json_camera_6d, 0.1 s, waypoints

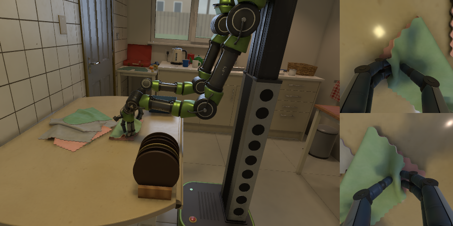R -226 42 1353, -11 94 33, 74 -15 65, 15, tips 0 -17 145, 12 16 147, -12 16 147. L -238 117 1162, -9 92 39, -66 -35 67, 14, tips 0 16 145, 12 -16 147, -12 -13 147. Base. Camera 1342, 6 -93 -36
{"right": {"position": [-0.226, 0.042, 1.353], "rotation": [-0.661, -0.313, 0.682, 0.743, -0.146, 0.653], "gripper": 0.015, "thumb": [0.000, -0.017, 0.145], "index": [0.012, 0.016, 0.147], "middle": [-0.012, 0.016, 0.147]}, "left": {"position": [-0.238, 0.117, 1.162], "rotation": [-0.747, 0.194, -0.636, -0.659, -0.350, 0.666], "gripper": 0.014, "thumb": [0.000, 0.016, 0.145], "index": [0.012, -0.016, 0.147], "middle": [-0.012, -0.013, 0.147]}, "base": [0.000, 0.000, 0.000]}

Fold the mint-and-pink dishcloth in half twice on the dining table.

{"right": {"position": [-0.229, 0.043, 1.352], "rotation": [-0.662, -0.316, 0.680, 0.743, -0.153, 0.652], "gripper": 0.001, "thumb": [0.000, -0.009, 0.145], "index": [0.012, 0.008, 0.147], "middle": [-0.012, 0.008, 0.147]}, "left": {"position": [-0.240, 0.116, 1.164], "rotation": [-0.747, 0.200, -0.634, -0.659, -0.347, 0.667], "gripper": 0.000, "thumb": [0.000, 0.010, 0.146], "index": [0.012, -0.008, 0.147], "middle": [-0.012, -0.004, 0.147]}, "base": [0.001, 0.000, 0.000]}
